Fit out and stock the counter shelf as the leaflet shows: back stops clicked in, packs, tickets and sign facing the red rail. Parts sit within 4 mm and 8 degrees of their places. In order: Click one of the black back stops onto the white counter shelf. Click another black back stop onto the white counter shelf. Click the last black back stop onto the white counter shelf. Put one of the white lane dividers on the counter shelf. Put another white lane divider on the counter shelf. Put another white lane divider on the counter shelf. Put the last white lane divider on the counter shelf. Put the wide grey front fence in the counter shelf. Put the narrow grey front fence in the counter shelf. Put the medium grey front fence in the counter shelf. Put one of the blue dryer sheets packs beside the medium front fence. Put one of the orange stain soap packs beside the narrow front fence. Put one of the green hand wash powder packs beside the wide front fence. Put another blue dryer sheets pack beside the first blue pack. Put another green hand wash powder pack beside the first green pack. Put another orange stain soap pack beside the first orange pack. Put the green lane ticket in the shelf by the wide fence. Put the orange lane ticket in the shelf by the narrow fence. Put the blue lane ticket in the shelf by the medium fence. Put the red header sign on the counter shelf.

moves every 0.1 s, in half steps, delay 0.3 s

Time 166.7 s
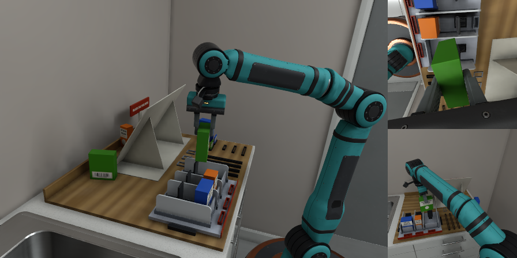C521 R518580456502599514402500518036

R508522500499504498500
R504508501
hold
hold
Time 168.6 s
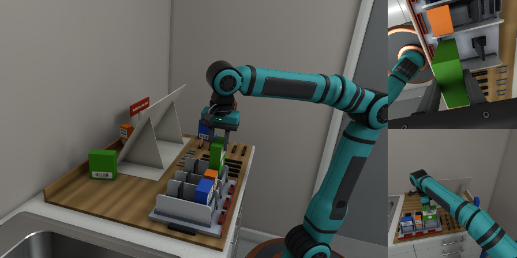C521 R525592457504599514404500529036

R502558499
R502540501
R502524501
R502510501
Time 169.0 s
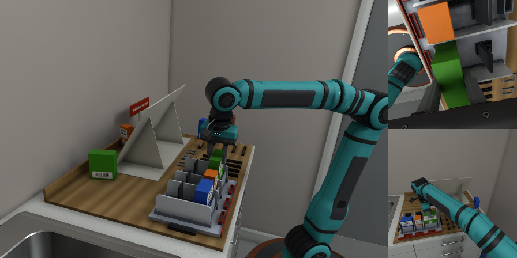C521 R525605457504599514404500529036

hold
hold
R502500499500500500510
R502500499500500500508
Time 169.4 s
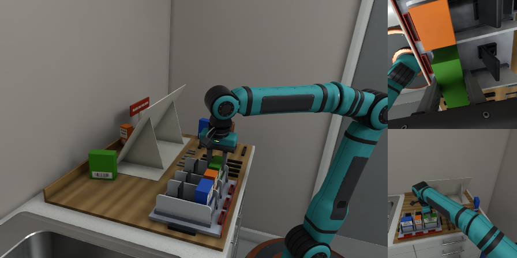C521 R525608457504599514404500529036

R502496499
R502480501
R501460504500498500500
R500430513500488500500
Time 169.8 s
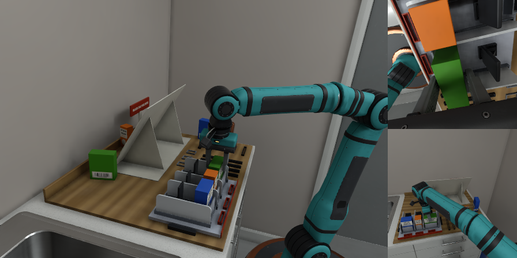C521 R525608457504599514404500529044

R497410526498474501500
R496420559498456501500
R493448590498442500540
R491478606496432501540
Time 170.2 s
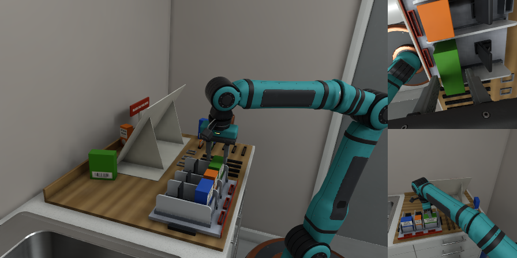C521 R524597459503599514402500522044

R493496608496428500540
R495506604498424500521
R495510601498422500500
R498512596498422499500
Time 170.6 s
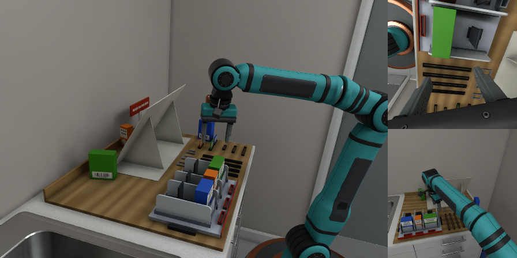C521 R523591477498599511402500481088

R498512592498422499500
R499512590498420499500
R499512588498420499500
R500512589500420497500
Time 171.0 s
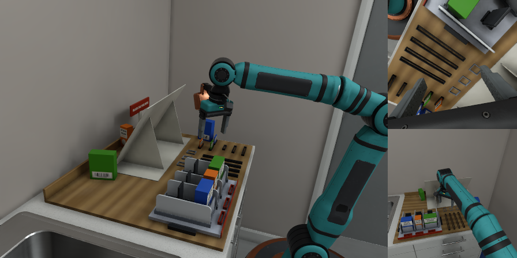C521 R522593495494600507423500436090

R502512587501420497500
R502510587501420497500
R503510586501420496500
R503508589501422496500
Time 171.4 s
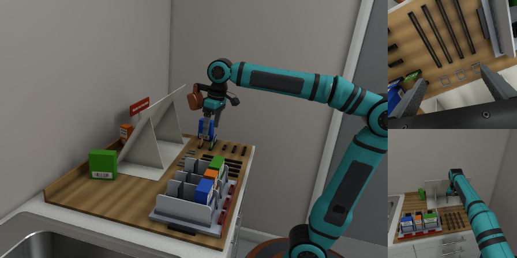C521 R521596511493600502466500406090

R502508590502422496500
R502508592502422496500
R502508594501422496500
R503504599501422496500
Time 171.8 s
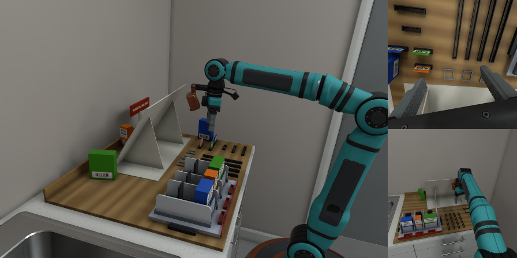C521 R521598530496600499523500403090

R503502605503424497500
R502500607504430498500
R503500605504436498500
R501498595503448497500
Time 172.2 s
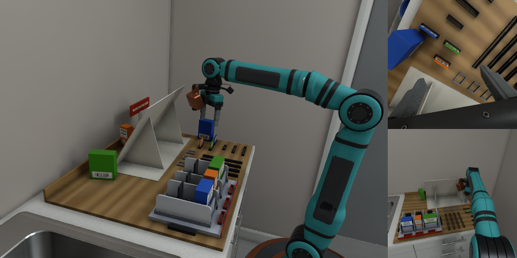C521 R521599547498600498563499422090

R501500578502462499500
R501500555502476499500
R503504533503486501500
R503502514
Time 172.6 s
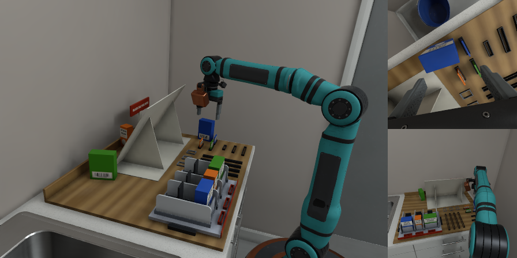C521 R521599565500600499586499449090

R502500504
hold
hold
hold
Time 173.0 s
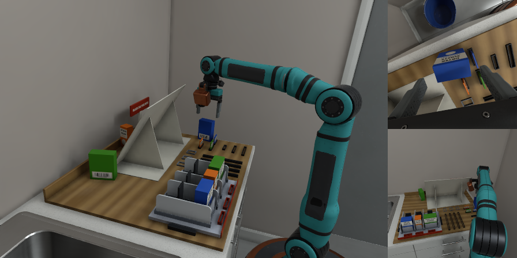C521 R521600570500600500589500454090

hold
hold
hold
R502496495
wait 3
R502506499
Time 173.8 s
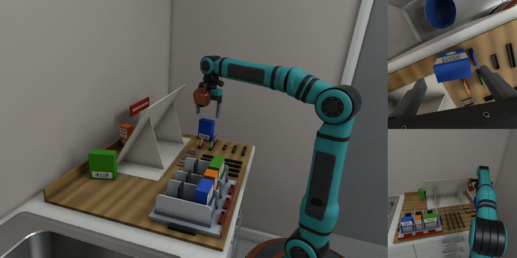C521 R521600570500600500589500454090

R501518497
R501532497500502500500
R503542496
R504544498
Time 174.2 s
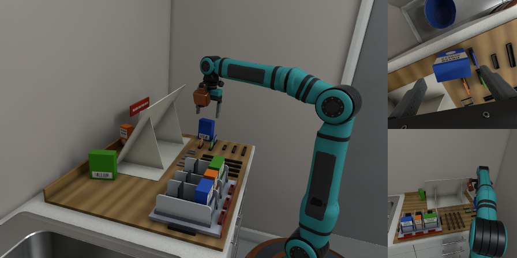C521 R521602569500600500589500454090

R504538498500500500483
R501526497
R501514497
hold
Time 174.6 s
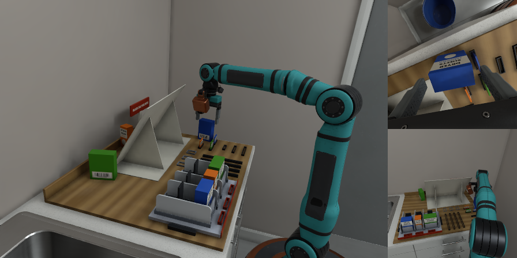C521 R521610569500600500589500453075

hold
hold
R502498499500500500497
R502498499500500500496
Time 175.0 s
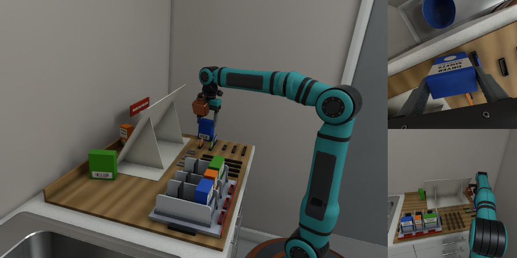C521 R521612569500600500589500453073

hold
R503498496500500500497
hold
hold
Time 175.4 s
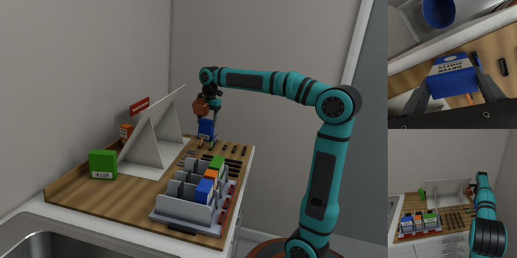C521 R521612569500600500589500453069

R502494499
R500480496
R496462488
R486440460
R474426430
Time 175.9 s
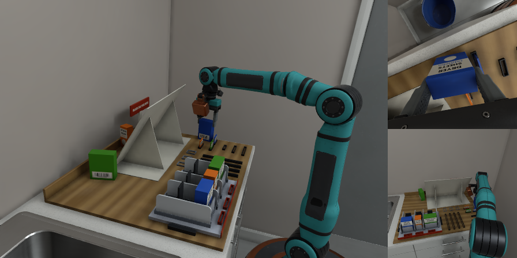C521 R521612569500600500589500453067

R471428398500508500500
R472438379500516500500
R476452367500526500500
R478460363500532500500
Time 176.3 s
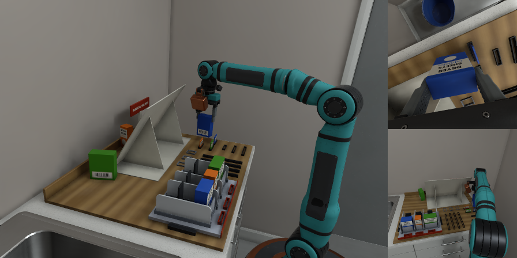C521 R517601561500600500588499453067

R481466360501538502500
R482470360498540501500
R485472359498544501500
R486474362499546501500
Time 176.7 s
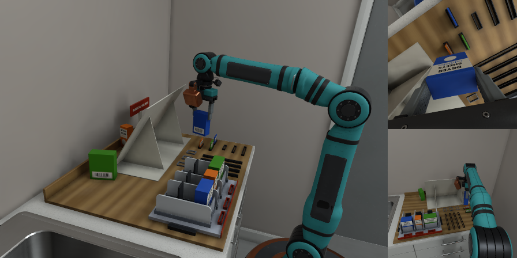C521 R512592536501600500579500439067

R487476360499548501500
R489478362499548502500
R490480361499550502500
R489480361497550501500
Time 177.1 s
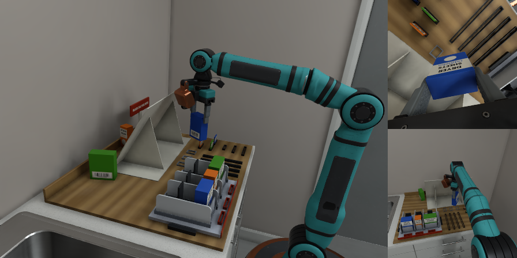C521 R509588511500600501559500419067

R489480361497550501500
R488482362497550501500
R491484361498548499500
R492484360498546500500
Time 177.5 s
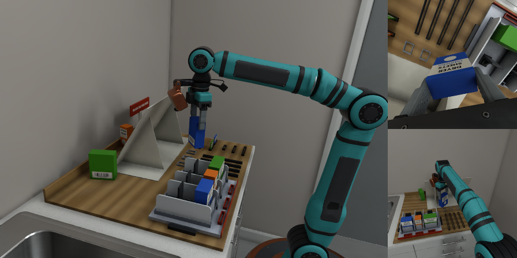C521 R507584485500600500530500405067

R491486358498544500500
R493486358498542502500
R495490362498536500500
R495492370498532500500
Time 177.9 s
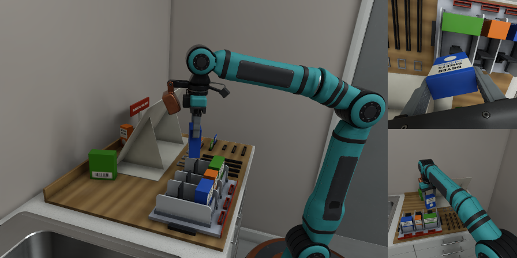C521 R505581459500600500500500400067

R499496389500524500500
R500500410500518500500
R502506442498510500500
R503510466498506501500
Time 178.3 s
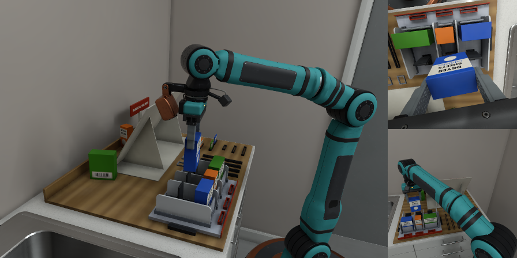C521 R503579434500600500477500403067

R502506487
R503502495
hold
hold
